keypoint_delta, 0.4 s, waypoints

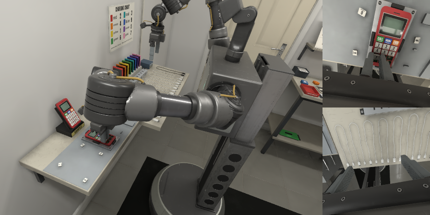R 11 368 992, 0 100 0, 23 0 97, 110. L -163 602 555, 0 100 0, 33 0 94, 14. Base. Camera 645, 8 59 80, 99 -14 0

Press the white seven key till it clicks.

R500500500 L500508500498500495501500504 B500500500
